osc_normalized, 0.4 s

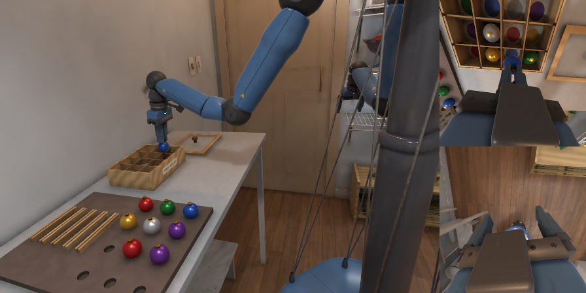R 412 -432 81, 29 -19 -94, -54 -84 0, 94. L 501 528 137, 8 7 -99, 59 -80 -1, 11. Base. Camera -489 751 477, 84 -40 -37, -46 -88 -9

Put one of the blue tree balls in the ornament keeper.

[0.000, 0.000, 0.000, 0.000, 0.000, 0.000, -1.00, -0.006, 0.015, -0.267, -0.004, -0.012, -0.001, 0.82, 0.000, 0.000, 0.000]
